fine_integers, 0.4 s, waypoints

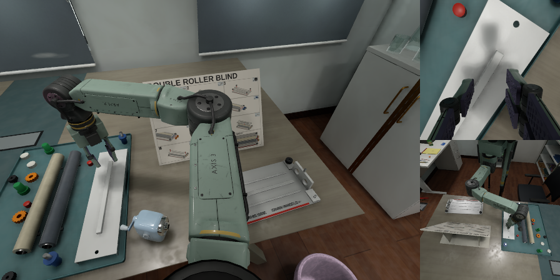R 657 366 838, -1 -1 -100, 69 -73 0, 40. Base. Head 2 45. Camera 238 3 1349, 71 2 -70, 3 -100 0
65677,36591,83821,29100,11607,-147,3960,0,0,0,313,7801

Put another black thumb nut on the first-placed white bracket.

67555,47246,84313,27461,15146,-40,3961,45,0,8,335,7812
